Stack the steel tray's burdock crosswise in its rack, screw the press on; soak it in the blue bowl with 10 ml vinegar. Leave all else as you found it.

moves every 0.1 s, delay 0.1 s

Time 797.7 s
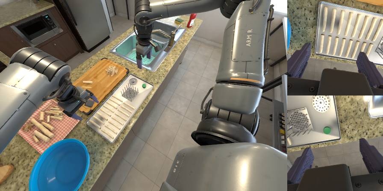C560 R502616369500600500552500585094e569527340 L435619291500600500552500585094e440539218 E442561

hold
R500499500 L500499500
R500495500e500495500 L500495500e500495500
R500490500e500490500 L500490500e500490500
R500486500e500485500 L500486500e500485500
R500482500e500482500 L500482500e500482500
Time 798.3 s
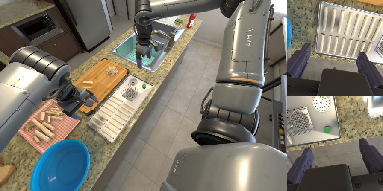C561 R499612370500600500553500585094e565523340 L431615293500600500553500585094e436535219 E442561

R500478500e500479500 L500478500e500479500
R500474500e500477499 L500475500e501477500
R500475500e500478499 L500475500e501478500
R500479500e500480500 L500479500e501480500
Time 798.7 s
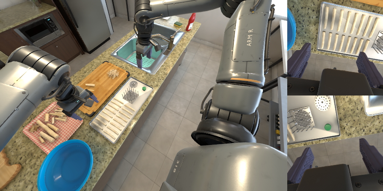C561 R506608371500600500553500585094e572520341 L437611294500600500553500585094e442532221 E442561

R500481500e500480500 L500481500e500480500
R500480500e500479500 L500480500e500480500
R500481500e500480500 L500481500e500480500
R500481500e500481500 L500480500e500481500
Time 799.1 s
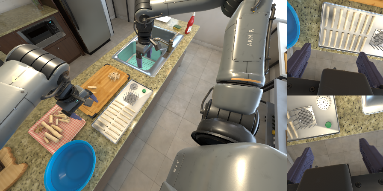C561 R501609370500600500553500585094e567521340 L433613293500600500553500585094e437534220 E442561

R500481500e500481500 L500480500e500481500
R500481500e500481500 L500481501e500481500
R500482500e500481500 L500482500e500481500
R500481500e500481500 L500481500e500481500
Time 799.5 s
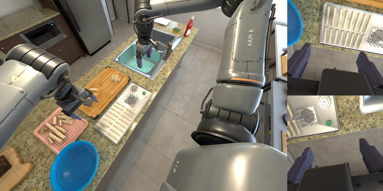C561 R502606372500600500554500584094e567518341 L432609296500600500554500584094e436530222 E442561

R500481500e500481500 L500481500e500481500
R500482500e500481500 L500482500e500481500
R500481500e500481500 L500481500e500481500
R500481500e500481500 L500481500e500481500
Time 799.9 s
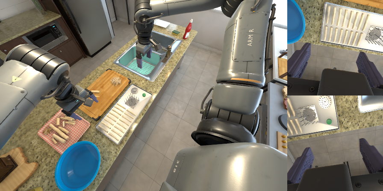C561 R501612373500600500553500585094e567524342 L432615296500600500553500585094e437536222 E442561

R500481500e500481500 L500482500e500481500
R500482500e500481500 L500482500e500481500
R500481500e500481500 L500480500e500481500
R500481500e500481500 L500480500e500481500
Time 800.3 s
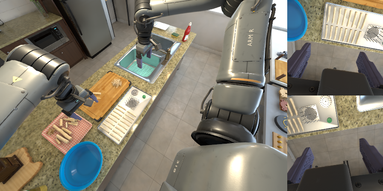C561 R501610371500600500553500585094e567521341 L433613294500600500553500585094e438534221 E442561

R500481500e500481501 L500482500e499482500
R500481500e500480501 L500481500e499480500
R500482500e500480501 L500482500e499480500
R500485500e499481501 L500485500e499482500
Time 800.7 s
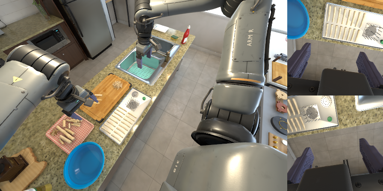C560 R502611371500600500553500584094e568523340 L433614294500600500553500584094e437535221 E442561

R500489500e500487501 L500490500e499487500
R500494500e500494501 L500494500
hold
hold
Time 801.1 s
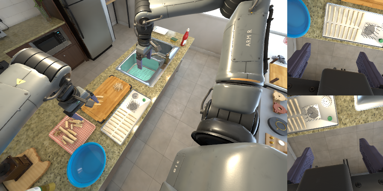C561 R501611371500600500553500585094e567522341 L433615293500600500553500585094e437535220 E442561

E501500
E513500
E538501
E569502
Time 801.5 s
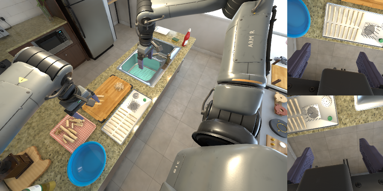C561 R502611371500600500554500584094e568522340 L433614294500600500554500584094e437535221 E444561

E600503
E626504
E642504
E648504
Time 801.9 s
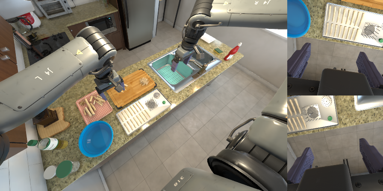C562 R556617361500600500582500558094e605528308 L463620317500600500582500558094e438540247 E469562

E644504
E628504
E603503
E570502
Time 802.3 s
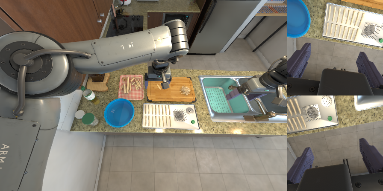C562 R623613306500600500600500498094e631524234 L522616325500600500600500498094e461536283 E507563

hold
hold
hold
hold
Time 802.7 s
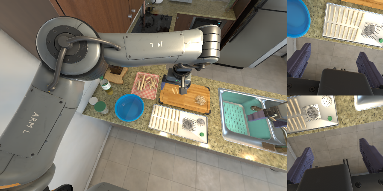C563 R631610274500600500597500474094e622521202 L538613316500600500597500474094e469533291 E515563

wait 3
B500498500
B500493500
L500500500 B499484500
B499474500
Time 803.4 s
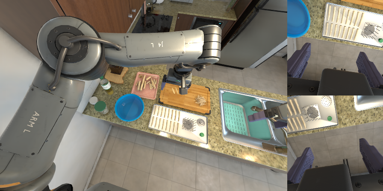C564 R631615272500600500596500473094e621525200 L537618315500600500596500473094e468538290 E515563

B499465499
B499458499
B499451500
B498445500
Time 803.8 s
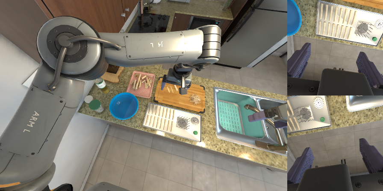C562 R633610276500600500597500475094e625521204 L539613318500600500597500475094e471533292 E515563

B498440499
B498437499
B498434499
B498433499
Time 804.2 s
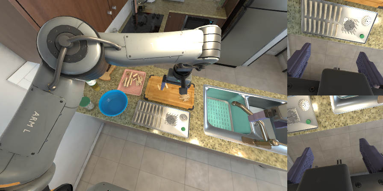C563 R640612274500600500597500475094e634523201 L545615316500600500597500475094e480535289 E515563

B498433499
B498434499
B498436500
B499440500
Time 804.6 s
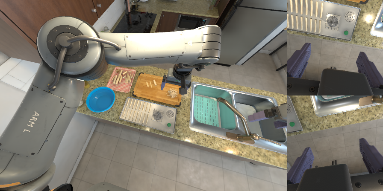C562 R633614268500600500596500472094e623525197 L540617313500600500596500472094e471537289 E515563

B499445499
B498451499
B498458500
B499466500
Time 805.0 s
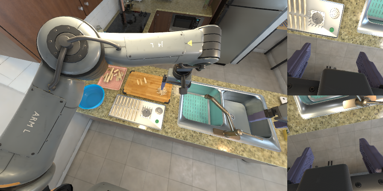C563 R634611273500600500597500474094e625522201 L540614316500600500597500474094e471534290 E515563

B500474499
B500482499
B499491500
hold
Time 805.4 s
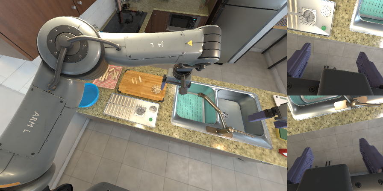C563 R633611273500600500597500474094e624522201 L539614316500600500597500474094e470534290 E515563

hold
hold
hold
hold
hold
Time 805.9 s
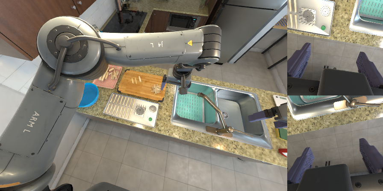C563 R629609278500600500597500474094e620520206 L535612320500600500597500474094e466532294 E515563

L502502499500502500500
L504506498500504499500
L506510497500507497500
L509512495500510496500e498512507
L512515493500512496500e500516507
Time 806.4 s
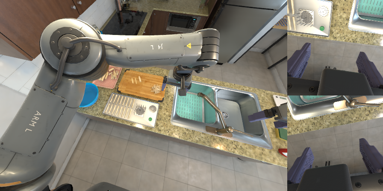C563 R629609278500600500597500474094e620520206 L537615320502600500595498468094e466534295 E515563

L515518492500514495500e499518507
L518520490500516493500e498520508
L521522488501518491500e498523509
L524522486502519490500e495528510
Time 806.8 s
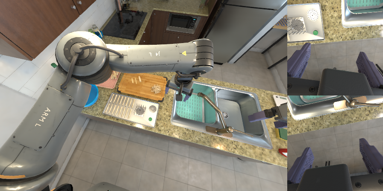C563 R629609278500600500597500474094e620520206 L543622316510600499585491449094e466542298 E515563

L526521484503519489500e496531509
L528520483504519487500e496534508
L529518482504520485500e492535508
Re500501500 L530515482506519484500e492538506
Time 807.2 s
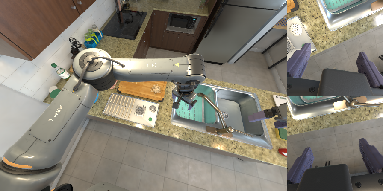C563 R629609278500600500597500474094e620520206 L556633308529596497560480423094e463559303 E515563

Re501500500 L530512484508517484500e492542504
L529508487509515483500e491544502
L527505490510512483500e489547499
L524502495512509483500e488546497
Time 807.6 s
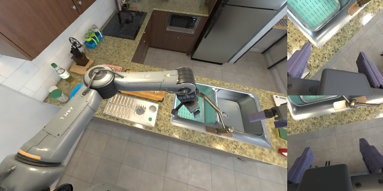C563 R629609278500600500597500474094e620520206 L570638301551586499533479408094e460579304 E515563

L520499500513506484500e486547494
L514498504513502486500e486549490
L509497508511498487500e485549486
L505496510509495488500e485549482
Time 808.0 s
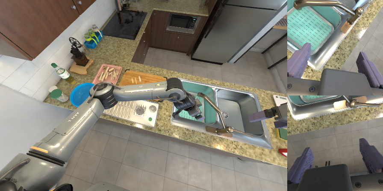C563 R629609278500600500597500474094e620520206 L577637301568573508523489403094e456594301 E515563

L501495511506491489500e486548478
L495496513502487490500e486546475
L488499517500485492500e485543472
L479505520499484495500e485541469
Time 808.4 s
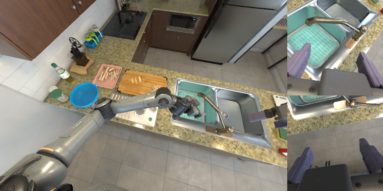C563 R629609278500600500597500474094e620520206 L577635307576560524535493406094e449615292 E515563

L471511522498483498500e484538466
L463518523497482501500e483535464
L456524522495481503500e483532463
L450529519494482505500e483528463
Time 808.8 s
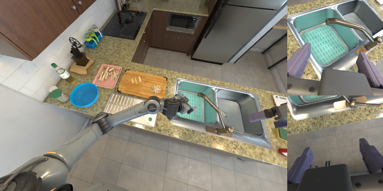C563 R629609278500600500597500474094e620520206 L565640316570559541557489419094e443632277 E515563

L446533514493483507500e483524462
L443536508491483509500e483520463
L441538502490484510500e483517464
L440538497489486510500e483514465
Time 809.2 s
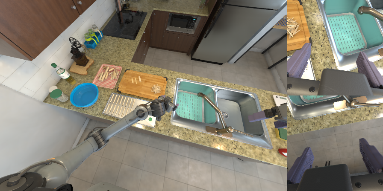C563 R629609278500600500597500474094e620520206 L540655323550571550578488438094e435644259 E515563

L441537492488488510500e484511466
L443535488488490510500e485508468
L447533483488491510500e485506470
L450529480489491509500
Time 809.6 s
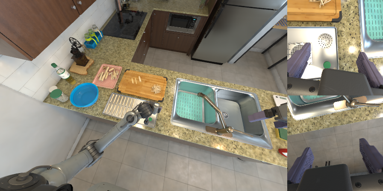C563 R629609278500600500597500474094e620520206 L514672319530585543589491456094e428649243 E515563

L454525479489492508500
L458521480490494507500e489502477
L465518480491495506500
L469515480491496506500
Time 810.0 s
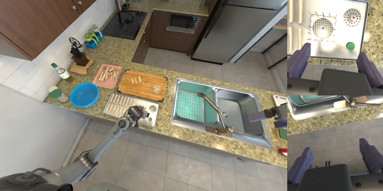C563 R629609278500600500597500474094e620521206 L492683310514594530595496468094e423650230 E515563

L474511484493497505500
L480509486494497503500
L485507489495498502500
L492504494497499502500
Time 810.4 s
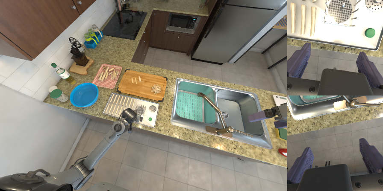C563 R629609278500600500597500474094e620520206 L480689302506598519596499473094e420650222 E515563

L496502497
hold
hold
hold
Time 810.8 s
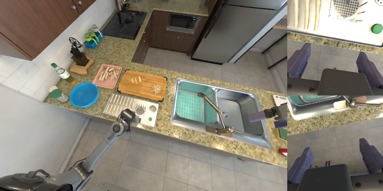C563 R629609278500600500597500474094e620520206 L478690300504599517597500474094e420650221 E515563

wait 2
R501501500
R502504500501499500500
R503507501503497500500
R504509501504496501500
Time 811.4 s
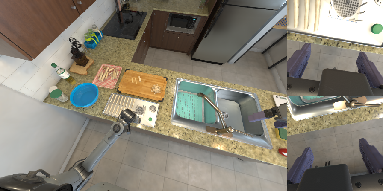C563 R630610278500600501597500475094e621521206 L478690300504598517597500474094e420650221 E515563

R505511501504496501500
R505514502505495500500
R505516503507493500500
R505519503508493500500e513523484
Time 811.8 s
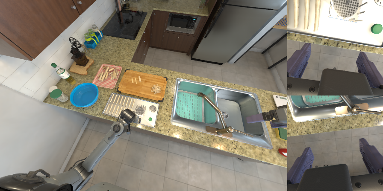C563 R631615279499600507598503482094e624525202 L478690300504598517597500474094e420650221 E515563

R505521504508493500500e513526484
R505523505509492499500e512527483 Le497500502
R504524506511492499500
R501525507512493499500
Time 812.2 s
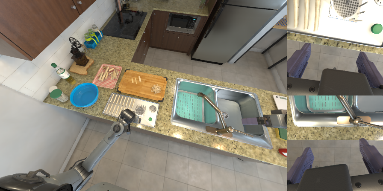C563 R634624281498598520600504494094e629536195 L478690300504599517597500474094e419650222 E515563

R500525509513493498500e509536480 L500500500
R499526510513493497500e508541478
R496526510513494496500
R494525511514496496500
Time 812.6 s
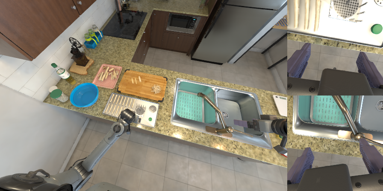C563 R638637279497593538600501506094e637553181 L482692296504598517597500474094e423652218 E515563

R493523512514497496500
R491522512514498495500
R489520512514499494500e492553479
R487519512513501494500e488553483
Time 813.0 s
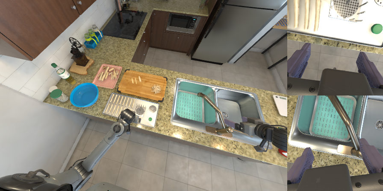C563 R631646289501583556599492510094e633572178 L478690300504598517597500474094e419650222 E515563

R487516511511503494500e484554485
R486514511510504495500e481552487
R484514509509506495500e477551489
R483512507507507495500e474549491
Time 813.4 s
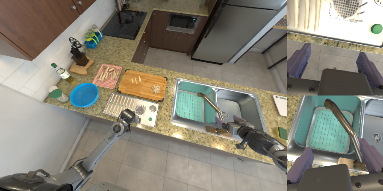C563 R625654294509571570598482505094e626595171 L478690300504598517597500474094e419650222 E515563

R482510505506508496500e470547493
R482509503504508497500e467545495
R480510501502508498500e465543498
R479508500500509499500e463540500
